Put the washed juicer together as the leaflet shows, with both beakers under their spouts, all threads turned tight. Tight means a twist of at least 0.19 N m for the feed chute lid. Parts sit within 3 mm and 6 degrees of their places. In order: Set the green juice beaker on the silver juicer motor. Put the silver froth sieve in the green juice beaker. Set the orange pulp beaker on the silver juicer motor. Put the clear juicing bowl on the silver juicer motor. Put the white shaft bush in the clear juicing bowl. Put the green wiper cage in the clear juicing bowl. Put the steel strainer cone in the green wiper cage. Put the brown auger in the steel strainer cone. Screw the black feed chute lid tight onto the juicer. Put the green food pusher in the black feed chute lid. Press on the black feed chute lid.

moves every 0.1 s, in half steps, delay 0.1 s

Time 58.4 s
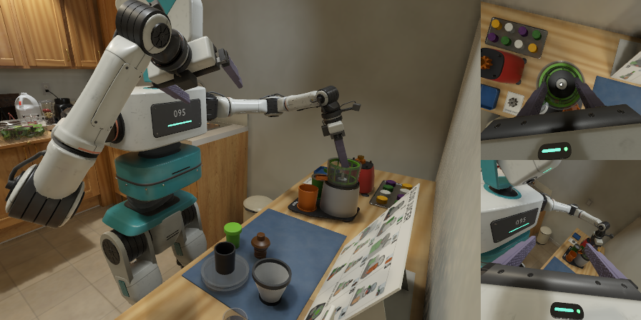C519 R485515418528541587594471484128e426550344 L599588483533594492477500403072e538542549

L500504500
hold
hold
R502502493501510502500 L500502500499500498490
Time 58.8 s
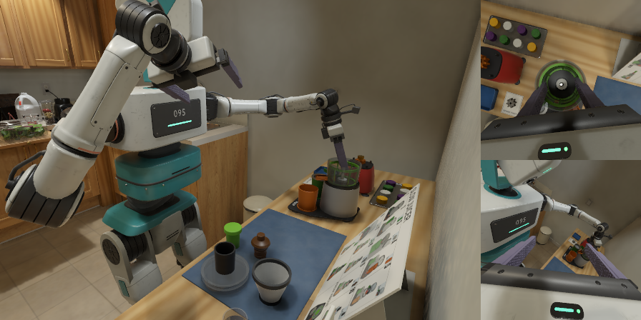C519 R485515418528541587594471484128e426550344 L599590483533594492478500403072e537542550

R502504482503520503500 L500498500499500498490
R503508465503526503500 L500484500500500500490
R504514450504532505500 L499466498
R503518440504536507500 L492448490500502500492e508476487
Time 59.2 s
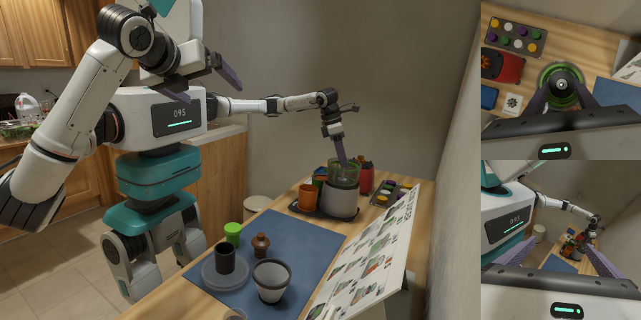C519 R486517412540540583591473469128e420551342 L600588483533594492477500403062e537542550

R499522435504536505500 L484440478503504501500
R499524430504536505500 L466456450503514501500
R501526428504536507500 L448480423503524503500
R501526428504536507500 L440496413506528504500
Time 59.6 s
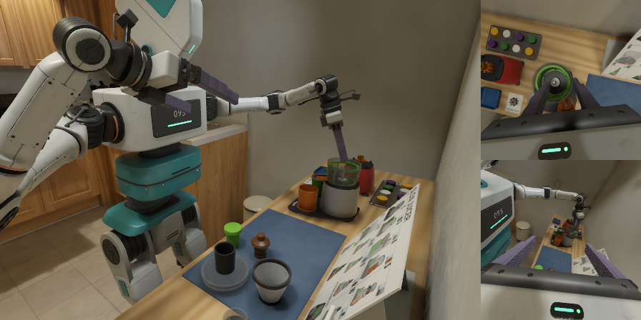C519 R486522398560539570580479444128e401553340 L594578475532594491470501405054e539538546

R500528426504536505500 L440502411504528505500
R498528427504536505500 L438506411504528505500
R496528427504536505500 L438508411503528503500
R496530427504534505500e417474524 L439510413503528503500
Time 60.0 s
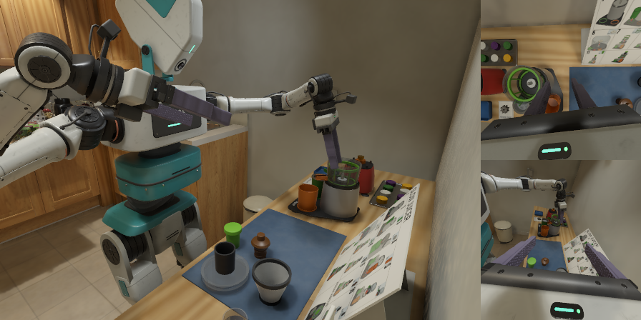C519 R485528382575540553562484423128e382552342 L581578455527596488450503413054e543537534

R497530431504534507500e446496521 L440512417503526503500
R497530431504534507500e474524515 L442514416503526503500
R496532427504536507500 L439518415504528505500
R494534426504536505500 L437522416504528505500
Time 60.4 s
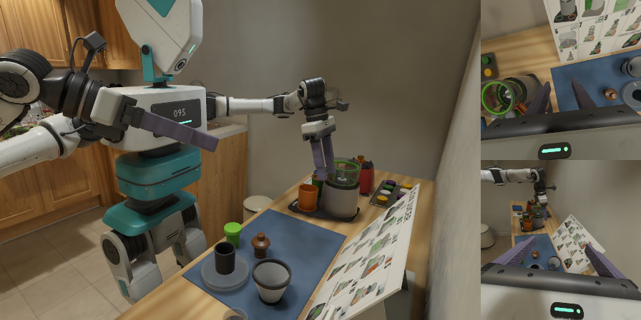C519 R485534366585542533541489409128e369551347 L567581437522597486434504425054e544538520

R494532426504536505500 L437524416503526503500
R492532427504536507500 L438526418503526503500
R492532429504536507500 L438528418502528506500
R494534432504536507500 L439530420502528506500
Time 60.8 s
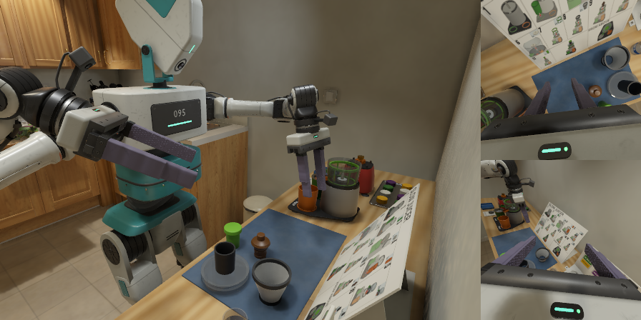C519 R483541350589545511515494401128e368560350 L554586418516598485420504440054e543539503

R492534433504536505500 L439532420503526503500
R490532434504538505500 L439534420503526501500
R491532436504538507500 L439536420503526503500
R489532438504536507500 L439538421503526503500
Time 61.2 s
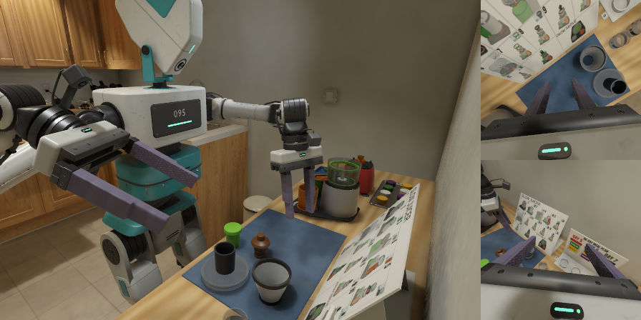C519 R481548335587548487487497401128e366564352 L540594401510598486409503458054e538541486

R490532440504536505500 L441542425503528503500
R489532443504536505500 L441544427501528504500
R488532445504536507500 L444544430501526504500
R489530451504534507500 L456538445501522502500
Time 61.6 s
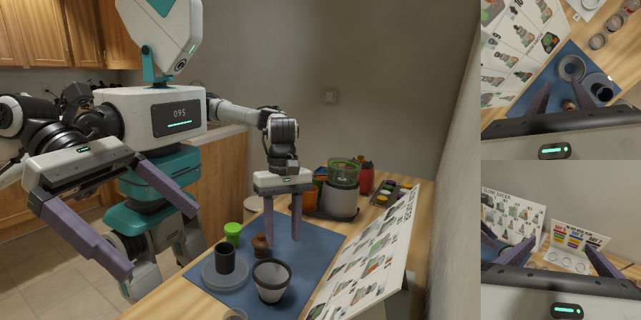C519 R479556322578553467461500408128e365562352 L527603384504599487402501478054e528544470

R489526457504534505500 L468528462501516502500
R492518471503528503500 L485516480500508500500
R494512483501520504500
R496506493501512502500
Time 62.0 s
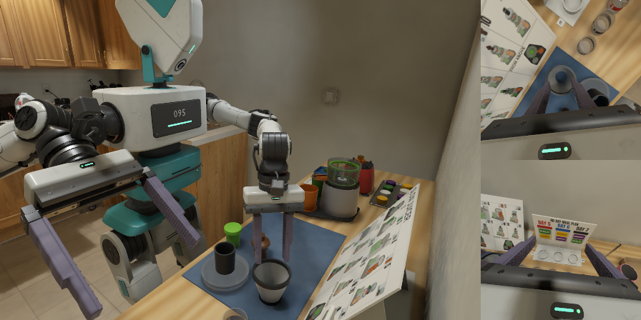C519 R477561314567557452441500419128e364555350 L521608377502599488401500488054e519545461

L500498500
R500500500
hold
L500500500500500500487
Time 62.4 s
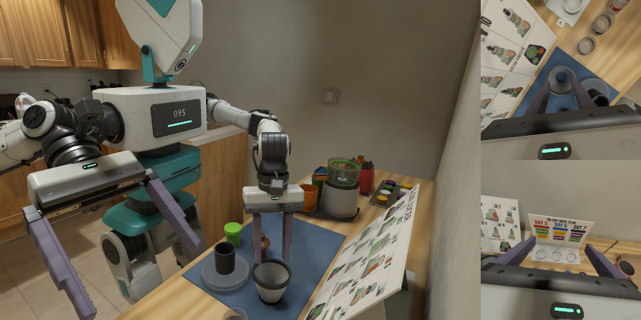C519 R477561313565557449438500421128e364552350 L521608377502599488401501488054e519545461

L500508500
L500516500
L500520500501500502500
L502520499
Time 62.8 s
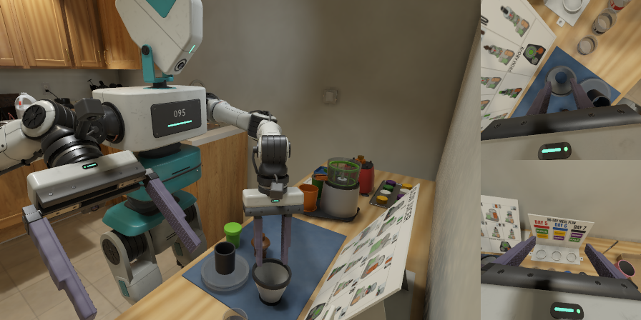C519 R477561313565557449438500421128e364552350 L521610377502599488401500488041e519546461

L502520499
L500520500
L500522500
L502524499
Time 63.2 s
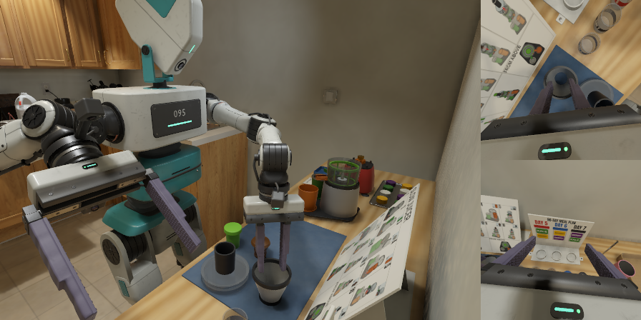C519 R477561313565557449438500421128e364552350 L521615377501599488401500488041e518548460

L502518499
L500508500
hold
hold
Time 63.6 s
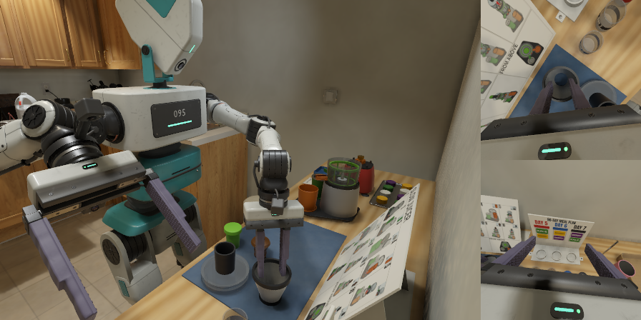C519 R477561313565557449438500421128e364552350 L521618377501599488401500488041e518550460

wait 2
L500498500500500500521
hold
L500500500
hold
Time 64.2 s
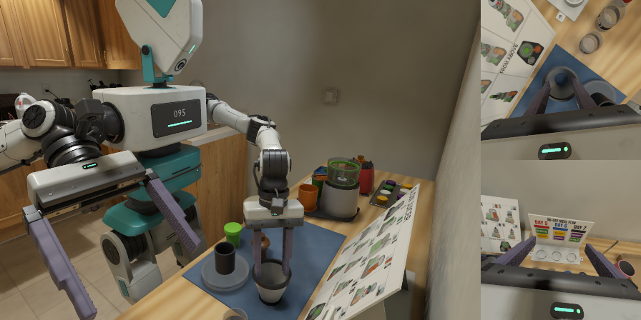C519 R477561313565557449438500421128e364552350 L521618377501599488401500488059e518550460

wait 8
L503492501
L506476506
L517458518
R500500500 L532446538500498500500
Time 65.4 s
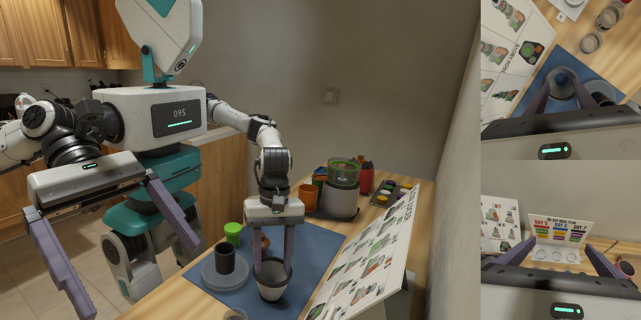C519 R477561313565557449438500421128e364552350 L522615378501599488401500488059e519549461

L546438554500490500500
L553436562501482502500
L556434565501478502500
L557436567500474500500
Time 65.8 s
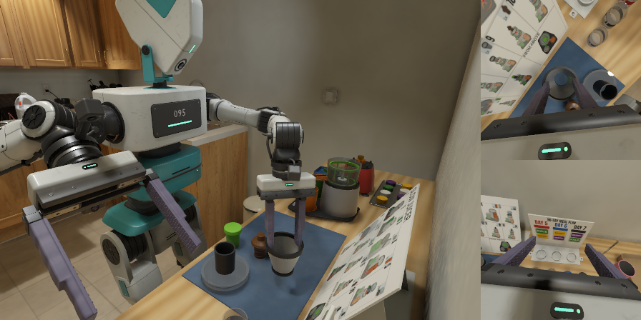C519 R477561313565557449438500421128e364552350 L531602388502599488402500481059e529544471

L557438567500472500500
L558442569503470501500
L558444571503470501500
L559444573500470500500
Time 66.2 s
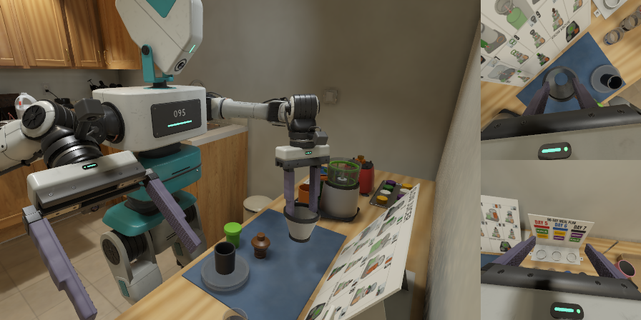C519 R477561313565557449438500421128e364552350 L543589403504599488408499461059e537538484

L559446575500468500500
L560450577502466499500
L560454577502466499500
L558454577502466499500e509466556
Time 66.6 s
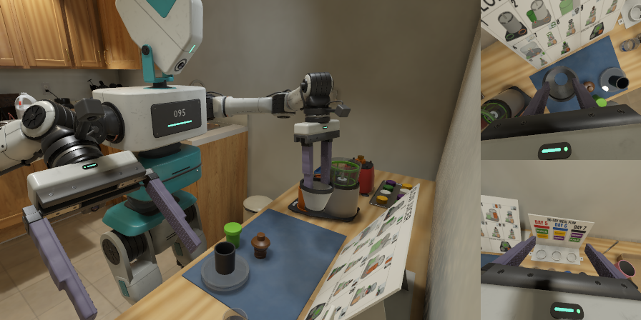C519 R477561313565557449438500421128e364552350 L557577419507599490420499439059e542533497

L559456579501466502500e506464555
L560460583500464500500e503466558
L561466585500464500500e501468557
L559468585500464500500e499478553
